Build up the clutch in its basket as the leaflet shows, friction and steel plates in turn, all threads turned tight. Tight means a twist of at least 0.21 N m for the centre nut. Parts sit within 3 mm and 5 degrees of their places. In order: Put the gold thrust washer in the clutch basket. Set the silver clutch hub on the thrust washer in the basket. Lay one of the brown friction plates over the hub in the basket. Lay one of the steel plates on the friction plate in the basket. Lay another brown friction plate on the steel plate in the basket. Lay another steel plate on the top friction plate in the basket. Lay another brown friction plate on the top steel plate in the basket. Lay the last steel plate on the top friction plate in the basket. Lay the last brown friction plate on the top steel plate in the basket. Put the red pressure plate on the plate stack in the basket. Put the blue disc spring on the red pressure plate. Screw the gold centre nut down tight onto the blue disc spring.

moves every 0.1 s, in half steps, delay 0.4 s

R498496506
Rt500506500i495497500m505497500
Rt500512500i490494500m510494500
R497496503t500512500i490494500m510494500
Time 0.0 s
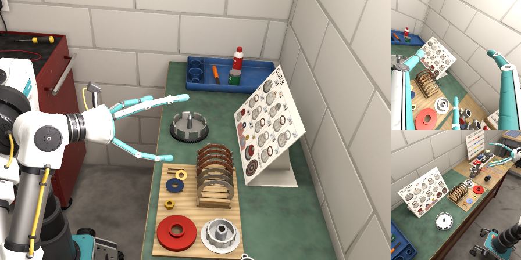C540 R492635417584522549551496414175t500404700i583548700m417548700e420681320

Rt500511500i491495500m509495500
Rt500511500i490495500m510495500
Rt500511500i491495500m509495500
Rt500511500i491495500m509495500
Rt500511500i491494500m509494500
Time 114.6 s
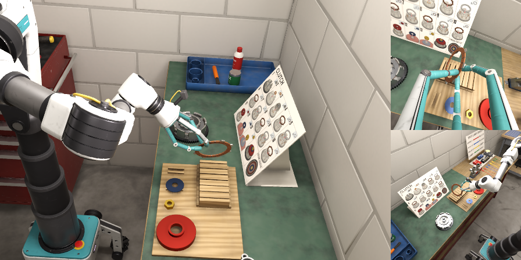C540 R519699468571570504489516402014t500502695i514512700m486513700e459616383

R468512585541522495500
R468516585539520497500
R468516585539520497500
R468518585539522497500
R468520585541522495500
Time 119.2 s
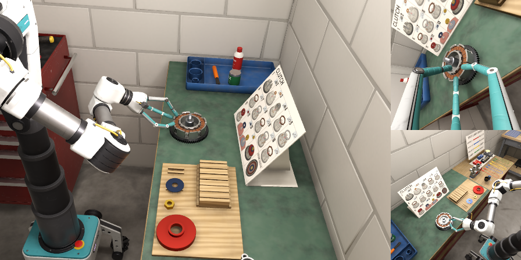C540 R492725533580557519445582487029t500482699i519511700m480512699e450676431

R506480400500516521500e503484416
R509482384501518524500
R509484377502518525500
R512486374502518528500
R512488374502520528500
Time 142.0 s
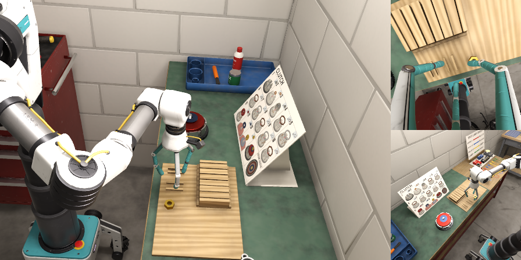C540 R497724452500600500425500434070t500459700i536521699m464521699e446644374

hold
hold
hold
hold
hold
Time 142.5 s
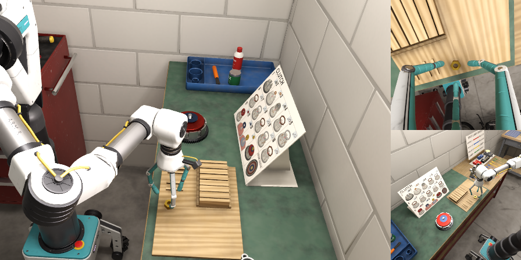C540 R494729436500600501426500433070t500459700i536521699m464521699e438644365

R499496504
hold
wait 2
R499506502t500503500i498499500m502499500
R499514502t500509500i493496500m507496500
R499522502t500512500i490494500m510494500
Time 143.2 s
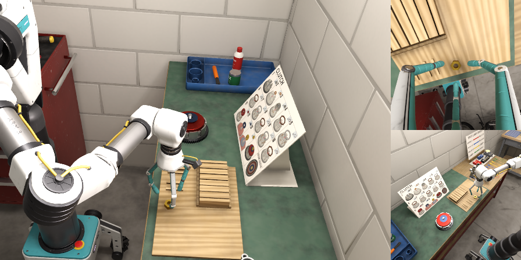C540 R494729437500600500426500433070t500459700i536521699m464521699e438644365

R499522502498498499500t500511500i490494500m510494500
R499522502t500506500i496498500m504498500
R497522503i496498500m504498500
R497522503t500504499i495497499m504498499
R497522503t500508498i490494498m509494498
R499524502t500501500i499500500m500500501
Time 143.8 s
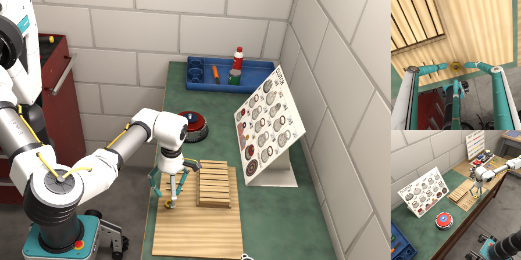C540 R495732437500600500426500433047t500471700i526515700m474515699e438645366

R499524502t500496501i503502501
R499516502
hold
hold
hold
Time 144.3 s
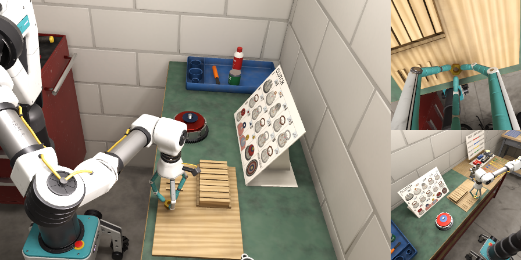C540 R495738437500600500426500432029t500479698i518510698m481511698e438648367

Rt500505500i496497500m505497500
hold
Rt500505500i496498500m505497500
Rt500505500i496498500m505497500
Rt500505500i496498500m505497500
R499496502t500506498i493496498m508495497
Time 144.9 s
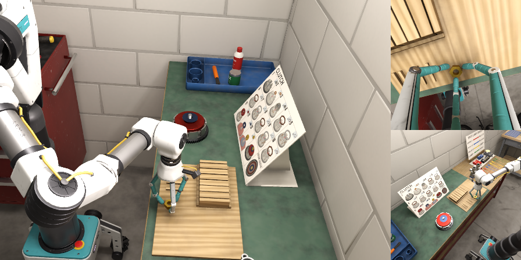C540 R495740437500600500426500432037t500475700i521512699m478513700e438649367

R499488502t500519493i476486490m524486489
R499476504t500531487i461478480m539477480
R500466521t500534485i457475476m543475476
R504462545500502500500i457475476m542474476
R509458576500504500500t500532486
R515456604
